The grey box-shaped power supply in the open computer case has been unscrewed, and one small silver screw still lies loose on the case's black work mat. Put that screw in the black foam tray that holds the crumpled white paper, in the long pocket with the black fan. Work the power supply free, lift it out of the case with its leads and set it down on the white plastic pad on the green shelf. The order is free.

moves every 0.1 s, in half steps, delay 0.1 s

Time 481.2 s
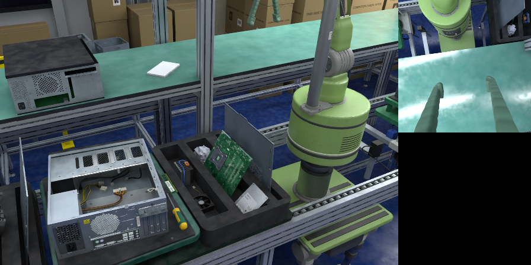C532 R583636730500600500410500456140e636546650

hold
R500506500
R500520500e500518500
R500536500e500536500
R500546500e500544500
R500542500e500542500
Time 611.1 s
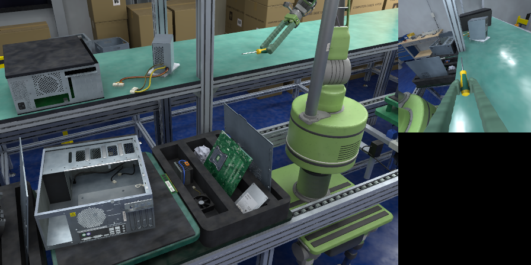C532 R589664712435562455449508586028e647562668

R547532581513506499500
R535542563511504499500
R522548543509504498500
R509544521
R503534505
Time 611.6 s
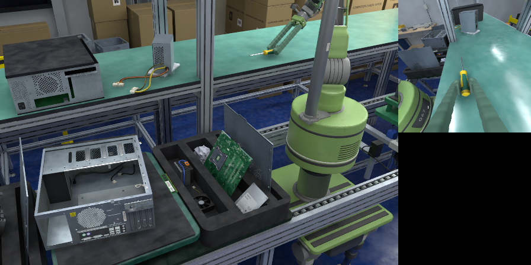C532 R599674728434566463452501588028e650567679

R498524501
R498524501
hold
R498524501
hold
hold
R498526501499500498528
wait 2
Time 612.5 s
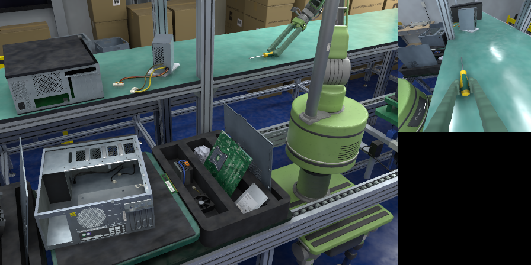C532 R599675728434566464453500588028e650567679

hold
hold
hold
hold
hold
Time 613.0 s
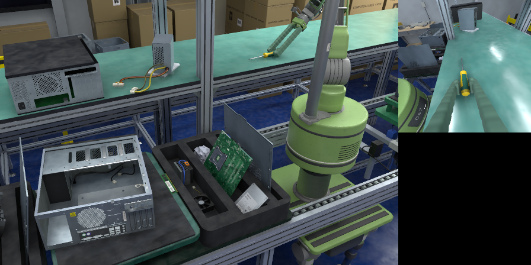C532 R600675727434566463452501588040e650567679

hold
hold
hold
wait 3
R489520518
R489514518
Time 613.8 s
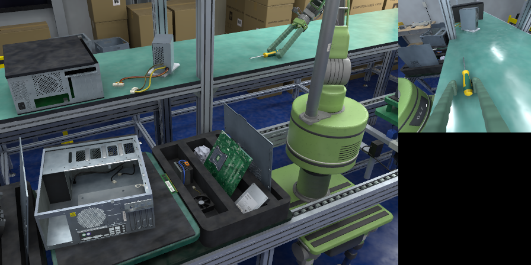C532 R600675726434566464452500588052e650566678

R489502518501498498500
R490488516501492496500
R493474504502484494500
R497470495504476493500
R497478497506468491500
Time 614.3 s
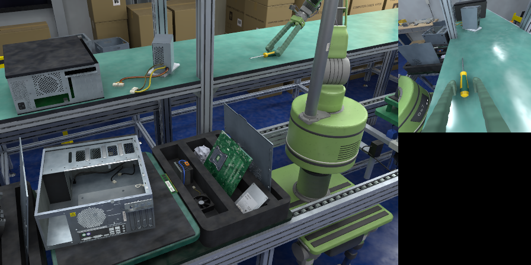C532 R599671728440569460445501583056e648567678

R496488499506464491500
R499490496508464494500
R499492496508464494500
R499494498508464494500
R496496499508464494500
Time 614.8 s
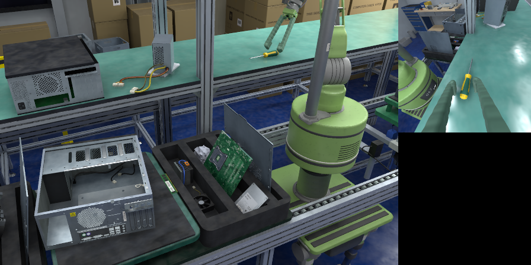C532 R599668728461576448420501560056e641569682

R499496498509464496500
R499498498509464496500
R499498498507464498500
R497498497507462498500
R499498498509462498500
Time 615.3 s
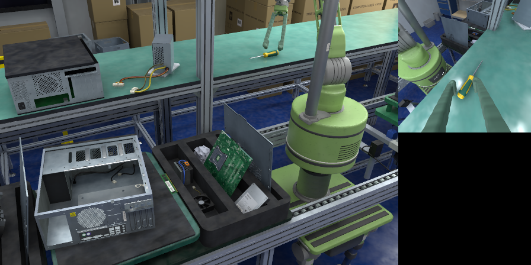C532 R598667727483581445405500530056e634570684

R499498498508464500500
R499498498506464500500
R498500499504462499500
R496502499504462501500
R499502498504462501500
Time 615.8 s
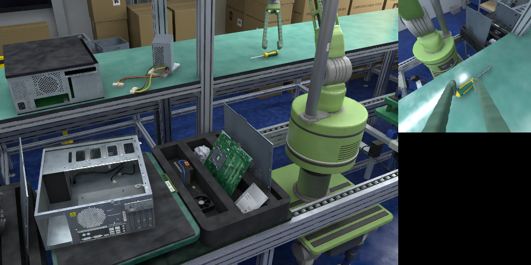C532 R597667727503585447400500494056e628571683

R499500498502462501500
R496500499502462501500
R498502499500462500500
R499502498498462499500
R498502499498464499500
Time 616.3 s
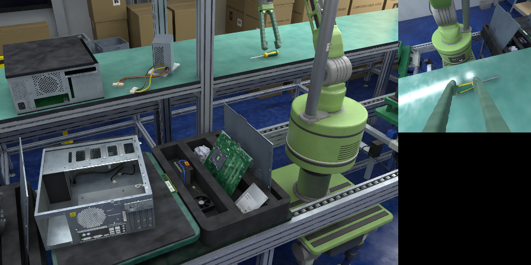C532 R597667726521586453409499459056e622572682

R498502499498464499500
R499500498496462499500
R497502497495462497500
R496504499495462495500
R498502499495462495500
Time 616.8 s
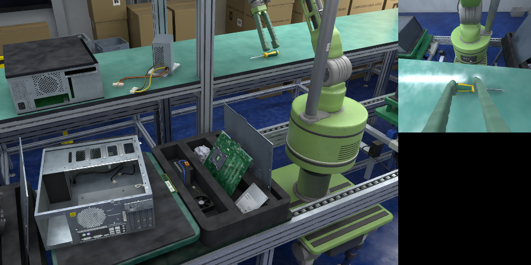C532 R596667726538584460429499430056e615574680

R498500499495464495500
R498502499496464493500
R498504499494464490500
R498502499494464490500
R498502499494464490500
